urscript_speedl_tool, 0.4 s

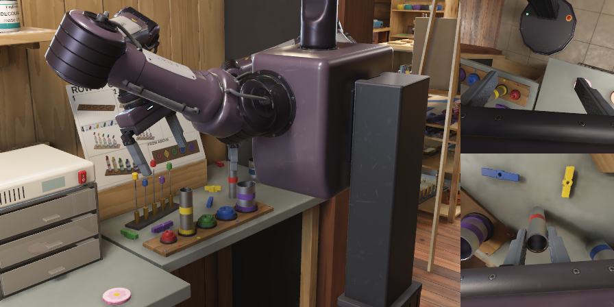R 4 548 1686, 0 100 0, -15 0 99, 28. L -141 352 1150, 37 93 5, -54 26 -80, 110. Base. Camera 654, 0 29 96, 100 1 0

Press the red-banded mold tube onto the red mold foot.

speedl(in_tool([0.047, -0.026, -0.075, 0.00, 0.00, 0.00]), a=5) # right
rq_move(254) # right
speedl(in_tool([0.000, -0.001, 0.000, 0.00, 0.00, 0.00]), a=5) # left
rq_move(0) # left
set_base([0.000, 0.000, 0.000])
